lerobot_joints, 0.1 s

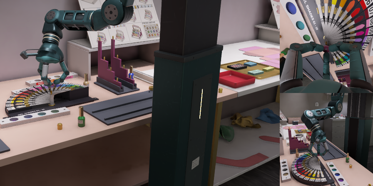R joints -14 9 76 38 -96 75, 383 143 90, 0 0 -100, 48 -88 0, 16, tips 0 -17 136, 14 8 137, -14 8 137. Torso joints 835. Base. Camera -741 1040 564, 58 -74 -33, -78 -63 4
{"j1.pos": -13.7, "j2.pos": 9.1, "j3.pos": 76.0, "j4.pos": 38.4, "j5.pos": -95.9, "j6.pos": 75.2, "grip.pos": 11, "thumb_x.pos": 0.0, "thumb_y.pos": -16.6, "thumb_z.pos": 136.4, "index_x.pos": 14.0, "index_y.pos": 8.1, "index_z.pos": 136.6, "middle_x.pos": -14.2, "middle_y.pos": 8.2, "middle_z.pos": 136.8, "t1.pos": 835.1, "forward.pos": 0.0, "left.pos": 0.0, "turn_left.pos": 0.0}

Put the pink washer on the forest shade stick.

{"j1.pos": -13.7, "j2.pos": 9.6, "j3.pos": 73.0, "j4.pos": 38.3, "j5.pos": -93.8, "j6.pos": 73.7, "grip.pos": 1, "thumb_x.pos": 0.0, "thumb_y.pos": -13.6, "thumb_z.pos": 134.5, "index_x.pos": 10.0, "index_y.pos": 5.1, "index_z.pos": 133.7, "middle_x.pos": -9.4, "middle_y.pos": 5.3, "middle_z.pos": 133.6, "t1.pos": 835.1, "forward.pos": 0.0, "left.pos": 0.0, "turn_left.pos": 0.0}
